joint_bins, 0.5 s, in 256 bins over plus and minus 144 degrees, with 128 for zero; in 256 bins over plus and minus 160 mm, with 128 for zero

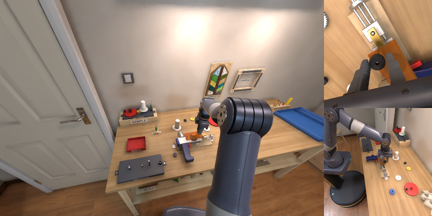R joints 2 39 74 1 67 -96, 567 -16 933, 1 1 -100, -100 -6 -1, 31. Torso joints 460. Base. Camera 28 166 1501, 80 12 -59, 14 -99 0

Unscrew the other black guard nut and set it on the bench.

128 128 128 128 128 180 72 128 128 128 128
